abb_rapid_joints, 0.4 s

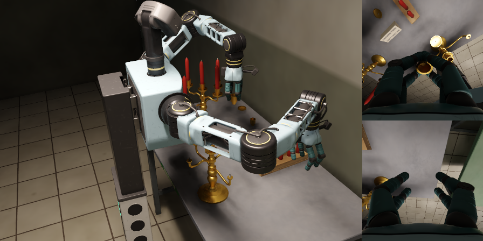R joints 92 68 -89 104 92 -93 118, 464 -322 1060, 0 0 -100, 15 -99 0, 50, tips 19 -33 131, 19 33 131, -19 33 131, -19 -33 131. L joints 121 25 -98 111 119 -86 140, 359 27 1162, 0 1 -100, -54 -84 -1, 0, tips 20 3 130, 19 -4 130, -19 -5 130, -19 10 130. Torso joints 772. Base. Camera -184 -1199 1828, 22 84 -50, 95 -29 -7
T_ROB_R: MoveAbsJ [92.1,67.7,-88.8,103.9,91.7,-92.9,117.7], vmax, fine, tool0;
T_ROB_R: g_MoveTo 50.2;
T_ROB_R: Set_thumb [18.9,-33.5,131.0];
T_ROB_R: Set_index [18.6,33.0,130.9];
T_ROB_R: Set_middle [-18.6,33.2,131.0];
T_ROB_R: Set_ring [-18.6,-33.2,131.1];
T_ROB_L: MoveAbsJ [121.4,24.6,-97.8,110.8,118.6,-86.2,140.2], vmax, fine, tool0;
T_ROB_L: g_MoveTo 0.0;
T_ROB_L: Set_thumb [20.1,2.7,129.8];
T_ROB_L: Set_index [18.6,-4.5,130.0];
T_ROB_L: Set_middle [-18.6,-5.2,130.0];
T_ROB_L: Set_ring [-18.6,9.7,130.5];
Set_torso [771.6];
Set_base [0.0,0.0,0.0];

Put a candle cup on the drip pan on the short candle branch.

T_ROB_R: MoveAbsJ [92.1,67.6,-88.8,103.9,91.7,-92.9,117.8], vmax, fine, tool0;
T_ROB_R: g_MoveTo 50.5;
T_ROB_R: Set_thumb [18.9,-33.3,131.0];
T_ROB_R: Set_index [18.6,33.8,131.0];
T_ROB_R: Set_middle [-18.6,32.9,131.0];
T_ROB_R: Set_ring [-18.6,-33.3,131.1];
T_ROB_L: MoveAbsJ [117.2,12.7,-104.1,112.1,112.4,-73.7,158.1], vmax, fine, tool0;
T_ROB_L: Set_thumb [18.2,-6.4,124.7];
T_ROB_L: Set_index [18.6,11.7,120.8];
T_ROB_L: Set_middle [-18.6,11.8,121.0];
T_ROB_L: Set_ring [-18.6,-8.3,121.5];
Set_base [0.0,0.1,0.0];
